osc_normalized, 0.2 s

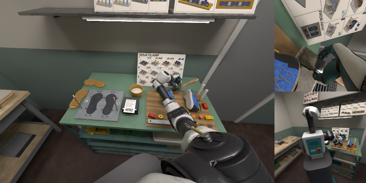R 426 -652 106, -57 -51 -64, 67 -75 0, 45, tips 15 16 124, 23 76 126, 6 76 125, -10 43 56, -22 42 51. Base. Head -30 45. Camera 66 -46 670, 61 -35 -71, -50 -87 0

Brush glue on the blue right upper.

[0.007, 0.021, 0.054, 0.000, 0.000, 0.000, 0.37, 0.000, 0.000, 0.000, 0.000, 0.000, 0.000, 0.000, 0.000, 0.000, 0.000, 0.000, 0.000, 0.000, 0.000, 0.000, 0.000, 0.000, 0.000, 0.000, 0.000]
